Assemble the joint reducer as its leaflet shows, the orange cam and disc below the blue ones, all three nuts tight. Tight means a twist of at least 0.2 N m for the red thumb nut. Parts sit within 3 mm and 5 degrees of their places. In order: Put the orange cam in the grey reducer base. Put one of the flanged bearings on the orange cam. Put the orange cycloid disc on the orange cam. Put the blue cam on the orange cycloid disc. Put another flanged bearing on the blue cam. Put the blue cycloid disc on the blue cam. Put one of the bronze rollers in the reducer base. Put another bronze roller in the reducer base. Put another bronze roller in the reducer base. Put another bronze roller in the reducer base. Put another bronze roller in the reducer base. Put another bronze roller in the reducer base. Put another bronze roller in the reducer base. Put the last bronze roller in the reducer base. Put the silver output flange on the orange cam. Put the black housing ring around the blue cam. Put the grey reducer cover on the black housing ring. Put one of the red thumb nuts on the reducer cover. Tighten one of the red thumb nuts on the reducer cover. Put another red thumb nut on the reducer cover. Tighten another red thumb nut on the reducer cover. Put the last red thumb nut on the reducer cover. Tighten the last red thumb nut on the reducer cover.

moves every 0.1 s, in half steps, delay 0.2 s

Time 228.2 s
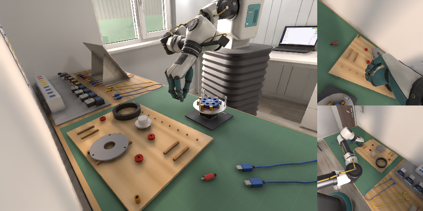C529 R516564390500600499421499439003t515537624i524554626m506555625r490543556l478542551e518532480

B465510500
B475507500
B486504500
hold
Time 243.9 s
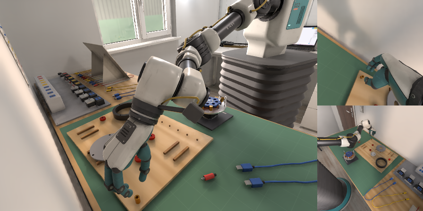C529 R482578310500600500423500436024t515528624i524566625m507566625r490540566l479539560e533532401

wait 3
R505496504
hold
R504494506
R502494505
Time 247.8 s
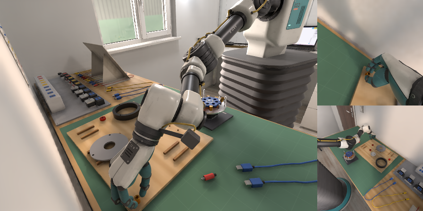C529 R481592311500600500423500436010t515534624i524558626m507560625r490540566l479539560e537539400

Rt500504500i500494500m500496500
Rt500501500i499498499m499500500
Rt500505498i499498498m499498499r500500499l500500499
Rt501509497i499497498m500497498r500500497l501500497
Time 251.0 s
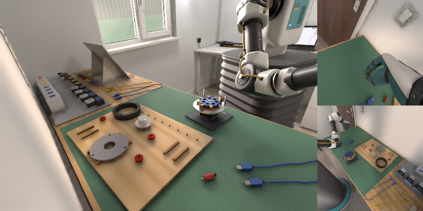C529 R574566293500600500450500414003t515537624i524553626m506556625r490543556l478542551e581558384

R602494535500460500500
R600492534501462498500
R602492535501462498500
R598492534501462498500
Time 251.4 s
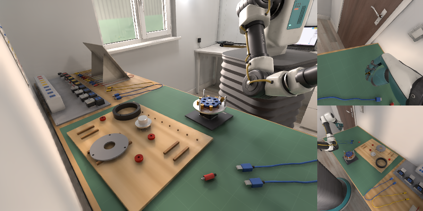C529 R595565299499600500475499403003t515537624i524553626m506556625r490543556l478542551e591564388

R592494533500464500500
R579494528500470500500
R564494523500476500500
R543494517501484498500
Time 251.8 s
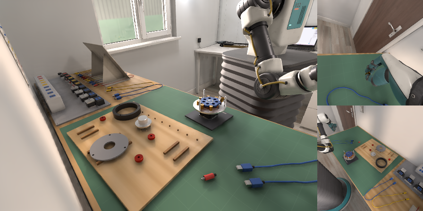C529 R615565306500600499502499400003t515537624i524553626m506556625r490543556l478542551e604567391

R520496510
hold
R501496503500500500500
hold
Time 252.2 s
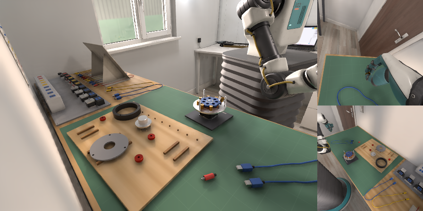C529 R619564308500600500507500400003t515537624i524553626m506556625r490543556l478542551e608567392

hold
B493500495
B482499486
B470499476
B459499468
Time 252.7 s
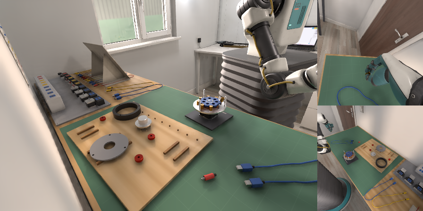C529 R617565309500600500506500400003t515537624i524553626m506556625r490543556l478542551e606567396

B449500461
B443500456
B439500453
B437500451
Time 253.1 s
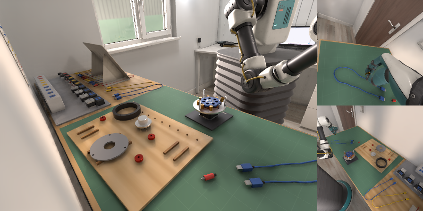C529 R590564336500600500494500400003t515537624i524553626m506556625r490543556l478542551e591567420

R502498498 B439500452
B443500455
B450500460
B459499468
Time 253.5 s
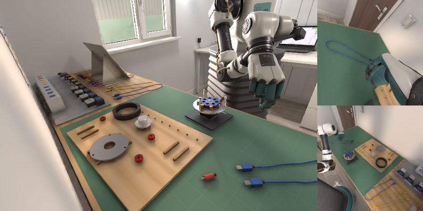C529 R564564369500600500479500402003t515537624i524553626m506556625r490543556l478542551e577567453

B470499476
B482500485
hold
hold
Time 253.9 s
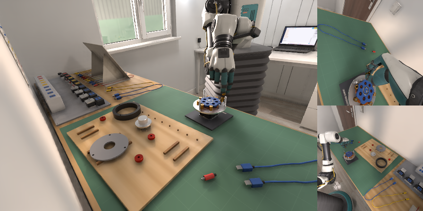C529 R553564389500600499472499404003t515537624i524553626m506556625r490543556l478542551e572567470

hold
hold
hold
hold
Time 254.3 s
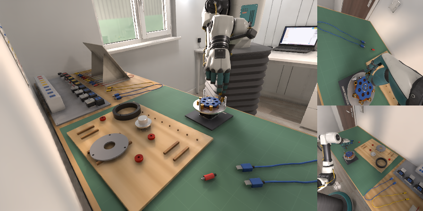C529 R553565387500600500472500404003t515537624i524553626m506556625r490543556l478542551e572567471

hold
hold
hold
hold
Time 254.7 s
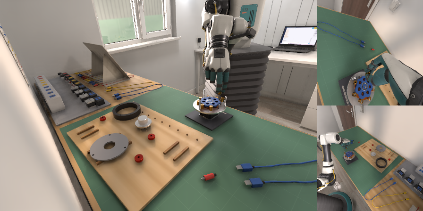C529 R553564388500600500472500404003t515537624i524553626m506556625r490543556l478542551e572567471

hold
R508504502
R512512502500498500500
R512510502
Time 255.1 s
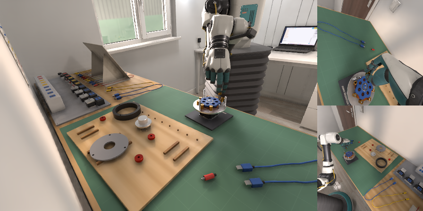C529 R553565388500600500472500404003t515537624i524553626m506556625r490543556l478542551e572567471

hold
hold
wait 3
R500498500
hold
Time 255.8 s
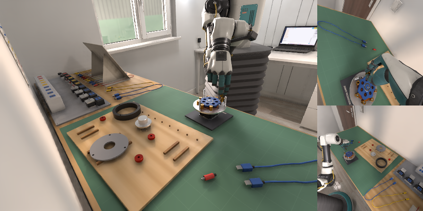C529 R554566388500600500473500404003t515537624i524553626m506556625r490543556l478542551e574568472

R500496502
hold
hold
hold
hold
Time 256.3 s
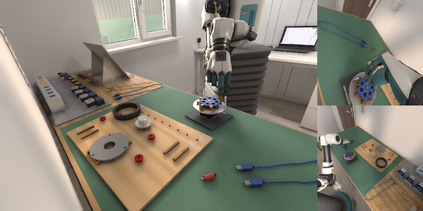C529 R554566388500600500473500404003t515537624i524553626m506556625r490543556l478542551e573568472

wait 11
R500512502
R498526504
R498530504
R500524504
R502518502t500508497
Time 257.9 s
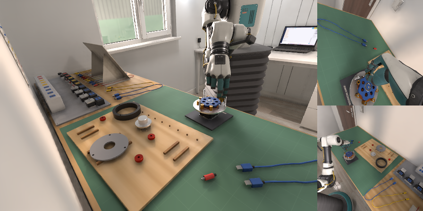C529 R553571388500600500473500404003t515537624i524553626m506556625r490543556l478542551e572569474

R502516502
R502508502
hold
hold
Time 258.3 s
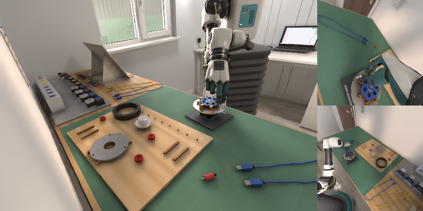C529 R553575388500600500473500404003t515538624i524553626m506556625r490543556l478542551e572571476

hold
R502498502
R502500502
R502502502
R502502502
R502502502
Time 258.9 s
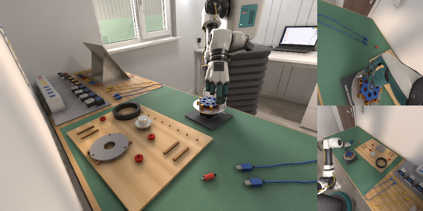C529 R553575388500600500473500404003t515538624i524553626m506556625r490543556l478542551e572571476

R502502502
R502502502
hold
hold
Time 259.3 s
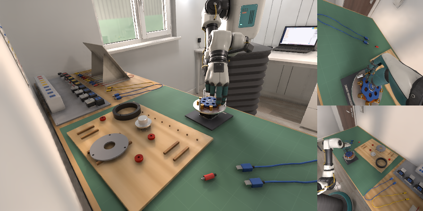C529 R553577388500600500473500404003t515538624i524553626m506556625r490543556l478542551e572571477

hold
Rt500504499i499498499m500498499
Rt500501500i500499500m500499500
Rt500498500i500502500m500502500
Rt500496500i500504500m500504500
Rt500493500i501509500m500508500r500499502l500500501
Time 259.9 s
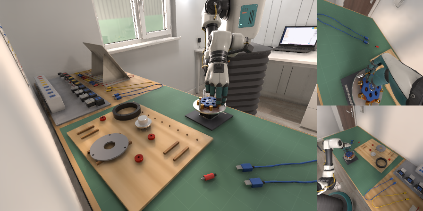C529 R553577388500600500473500404004t515536624i524554626m506557625r490543556l478542551e572571477

Rt500493500i500510500r500499504l501499504
Rt500497500i500506500m500503500l500499503
Ri499502500r500499506l501498505
Rl500500503
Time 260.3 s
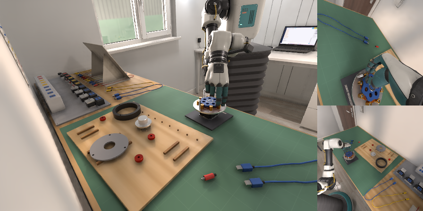C529 R553577388500600500473500404019t515530624i525563626m506564625r490542559l478541554e572571477

Rr500499505
R502486502r500500502l500500502
R502468502r500500502
R502448502r500500501
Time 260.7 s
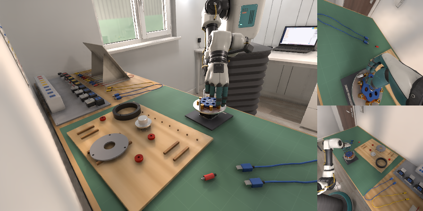C529 R553576388500600500473500404019t515530624i524564626m506564625r490540565l478540558e572571477

R504438500
R504448502
R502470502l501499501
hold
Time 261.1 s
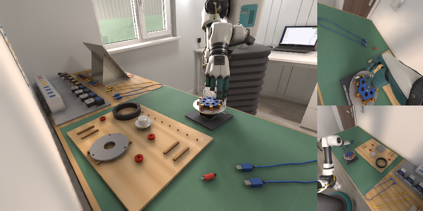C529 R553567388500600500473500404019t515530624i524564626m506564625r490540566l478540559e572568472

hold
hold
R482498500t500488500i500512499m500512500
R460498500t500481500i500518499m500519500
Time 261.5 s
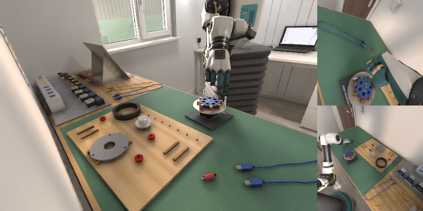C529 R553565388500600500473500404019t515530624i524564626m506564625r490540566l479539560e572567471

R436498499500502500500i500516500
R422498499
R410498499500502500500m500502500
R402500499500504502500i500501500
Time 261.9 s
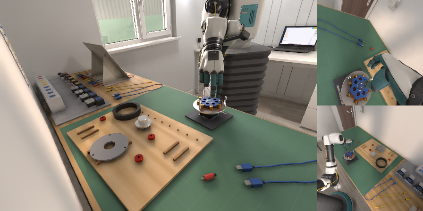C529 R543566388500600500472500404053t515513624i524581625m506581625r490540566l479539560e559565473

R398502499
R398504499498504500500
R398508499
R398510499498504500500
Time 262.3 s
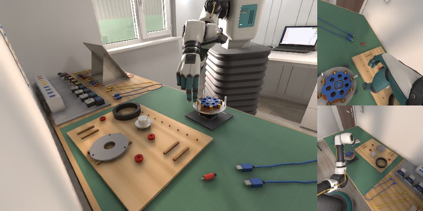C529 R520567387500600500470500405056t515511624i524582625m506582625r490540566l479539560e541560477

R398512499
R404512499
R414512499500504502500
R424510499
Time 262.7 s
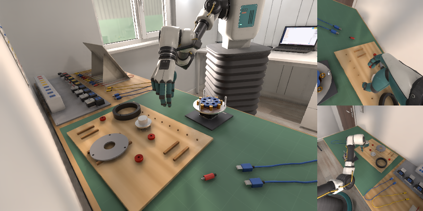C529 R501570386500600500468500405056t515511624i524582625m506582625r490540566l479539560e530552479

R436510499
R444506499
R456504502498502500500
R468502502
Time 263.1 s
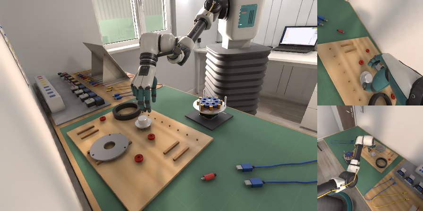C529 R485573385500600501467501406056t515511624i524582625m506582625r490540566l479539560e527547476

R484500502
hold
hold
hold
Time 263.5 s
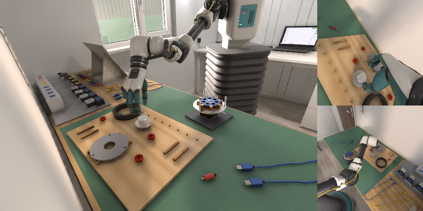C529 R479574385501600500466500406056t515511624i524582625m506582625r490540566l479539560e526545475

hold
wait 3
R502514506
R500534508
R500542508
